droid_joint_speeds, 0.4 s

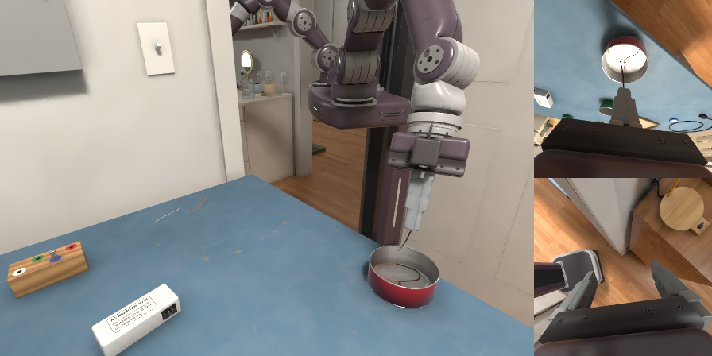R joints -3 37 3 95 35 46 72, 513 -74 940, 6 42 -91, 100 -8 2, 94. L joints 87 37 15 83 30 26 -57, 137 720 902, 24 34 -91, -82 57 -1, 0. Torso joints 661. Base. Camera 355 1081 1148, -2 -91 -41, -100 5 -5

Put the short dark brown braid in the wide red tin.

[0.00, 0.00, 0.00, 0.00, 0.00, 0.00, 0.00, 0.00, -0.02, 0.26, 0.17, -0.19, 0.30, -0.20, -0.31, 0.99, 0.000, 0.000, 0.000, 0.000]
